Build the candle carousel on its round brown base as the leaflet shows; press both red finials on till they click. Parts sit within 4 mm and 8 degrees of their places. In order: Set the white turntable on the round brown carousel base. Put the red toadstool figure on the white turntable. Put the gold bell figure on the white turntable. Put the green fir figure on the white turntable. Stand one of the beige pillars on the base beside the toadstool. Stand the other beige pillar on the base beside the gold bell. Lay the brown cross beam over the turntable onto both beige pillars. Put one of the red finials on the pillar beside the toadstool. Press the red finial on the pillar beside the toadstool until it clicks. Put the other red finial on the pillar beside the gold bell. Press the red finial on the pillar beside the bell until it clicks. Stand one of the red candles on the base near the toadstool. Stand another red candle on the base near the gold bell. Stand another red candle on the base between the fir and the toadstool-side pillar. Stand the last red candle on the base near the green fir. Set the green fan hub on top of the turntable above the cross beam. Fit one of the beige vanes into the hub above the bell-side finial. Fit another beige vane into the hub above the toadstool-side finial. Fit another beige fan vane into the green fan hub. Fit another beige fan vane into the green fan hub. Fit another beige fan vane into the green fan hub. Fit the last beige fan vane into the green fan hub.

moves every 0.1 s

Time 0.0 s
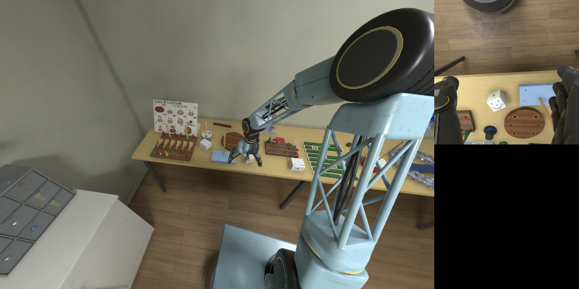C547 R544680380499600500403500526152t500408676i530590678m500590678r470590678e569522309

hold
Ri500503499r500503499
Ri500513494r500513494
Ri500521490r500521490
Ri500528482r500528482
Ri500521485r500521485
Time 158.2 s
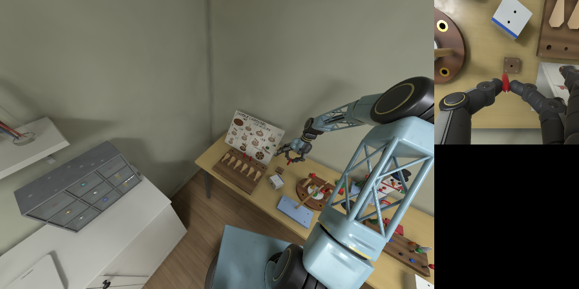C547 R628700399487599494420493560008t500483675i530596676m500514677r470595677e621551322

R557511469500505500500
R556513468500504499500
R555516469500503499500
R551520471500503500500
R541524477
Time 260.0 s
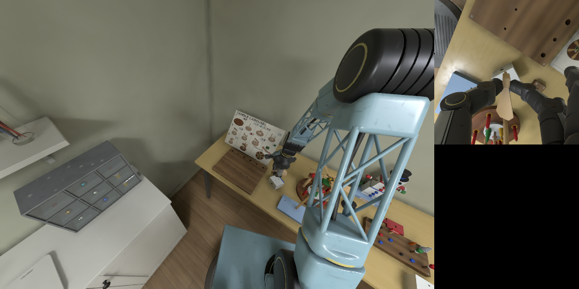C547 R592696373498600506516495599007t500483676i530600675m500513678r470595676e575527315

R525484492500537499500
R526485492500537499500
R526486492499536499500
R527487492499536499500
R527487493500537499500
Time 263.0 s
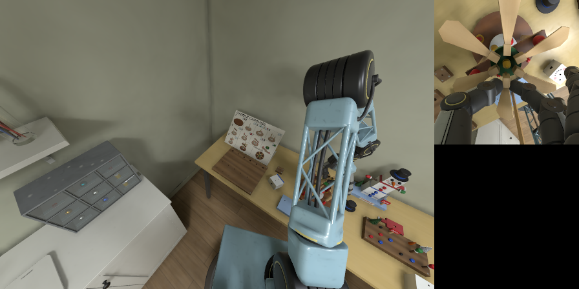C547 R659685354501600494531494405007t500483676i530600675m500513678r470595676e573541333

R500508500
R500508500
R500507500
hold
R500501500
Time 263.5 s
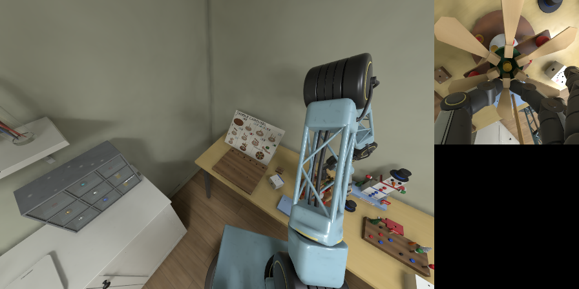C547 R659688354501600494531494405007t500483676i530600675m500513678r470595676e575543335

hold
hold
Rt500504499m500494498
Rt500501500m500499500
Rt500499500m500501500
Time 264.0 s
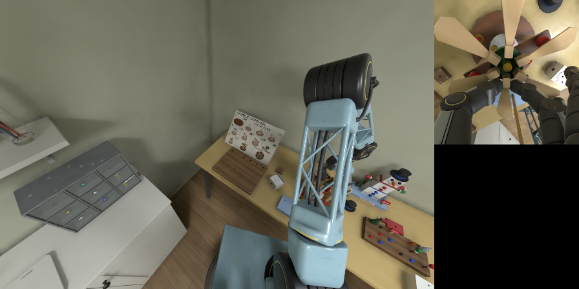C547 R659688354501600494531494405009t500482676i530600675m500514679r470595676e575543335

hold
Rt500499499m500501499
Rt500498500
Rt500496500m500503500
hold
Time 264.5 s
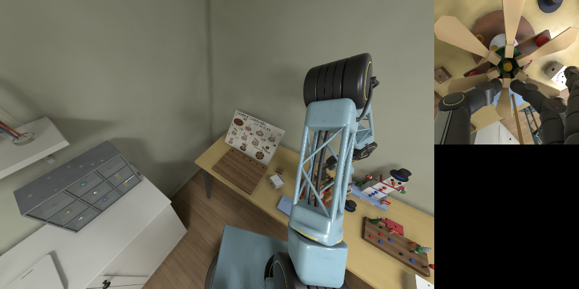C547 R659688354501600494531494405014t500479676i530600675m500516678r470595676e575543335

Rt500498500i500505497m500503500r500505497
Rt500501500i500514491r500516491
R500497500t500501500i500517489r500520489
R500492500i500515490r500519488
R500488500i500512491r500514490
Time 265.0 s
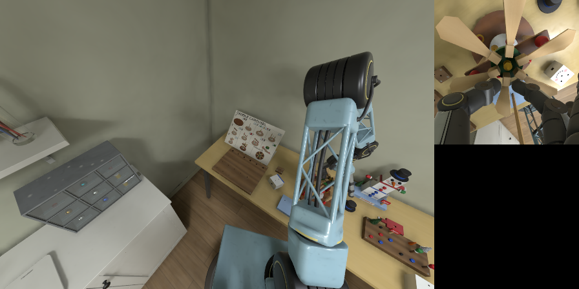C547 R659686354501600494531494405016t500479676i530617664m500519678r470615665e574542334

R500485500i500508493r500510492
R500487500i500505495r500507494
R500493500i500504496
Ri500503497r500502498
Ri500503497
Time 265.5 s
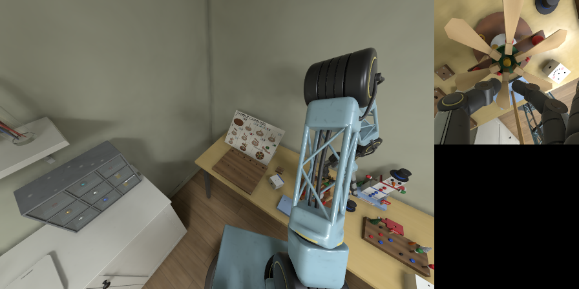C547 R659682354501600494531494405016t500479676i530619662m500519678r470624657e572540332

hold
R500493499t500496500i500503497m500504500
R500483500t500493500i500503497m500507500
R500473500t500490500m500510500
R500467500t500488500m500511500e488488489
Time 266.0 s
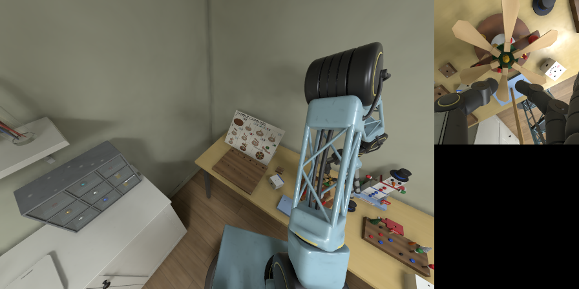C547 R659676354501600495531495405027t500474676i530616664m500524678r470624657e571537329

R500463500t500488500m500512500e488487487
R500460500t500487500i500506495m500512500
R500467499t500490500m500510500
R501483499m500506500
Ri500505496
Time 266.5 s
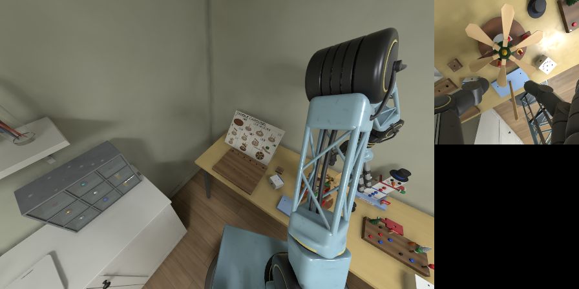C547 R659659354501600495531495405058t500458676i530618663m500540678r470624657e566531322

Ri500505496
Ri500505496
Ri500504496
Ri500503497
hold
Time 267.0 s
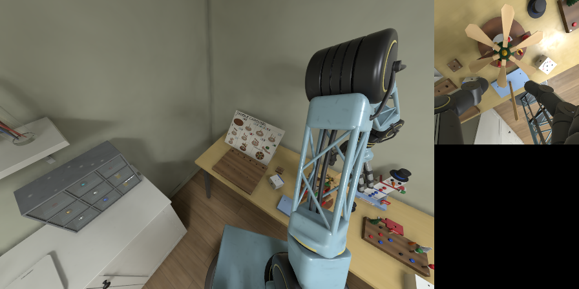C547 R659660354501600495531495405059t500458676i530624658m500540678r470624657e566531322

hold
hold
hold
hold
hold
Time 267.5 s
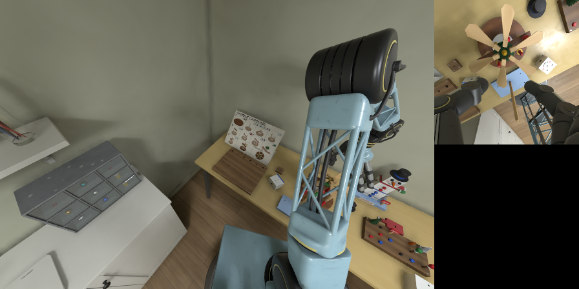C547 R659660354501600495531495405059t500458676i530624657m500540678r470624657e566531323

hold
hold
hold
hold
hold
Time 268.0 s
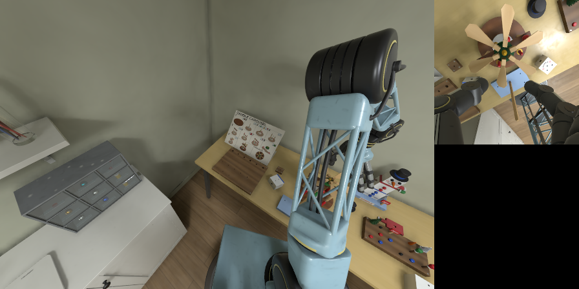C547 R659660354501600495531495405059t500458676i530624657m500540678r470624657e566531322

done
